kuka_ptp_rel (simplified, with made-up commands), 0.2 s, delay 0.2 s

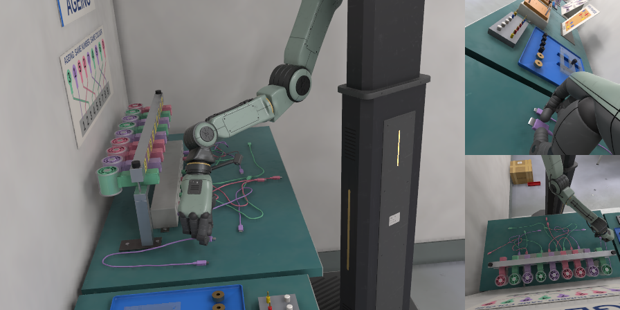R joints -98 24 61 27 -58 -49, -96 598 39, 0 -1 -100, -74 67 -1, 4, tips 23 39 129, 25 69 131, 8 54 76, -14 51 68. Torso joints 779. Base. Camera -1086 1090 713, 80 -47 -38, -53 -84 -7

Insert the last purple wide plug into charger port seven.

PTP_REL {A1 -3.63, A2 -3.83, A3 5.47, A4 -9.19, A5 1.60, A6 16.52}
GRIP(0.0)
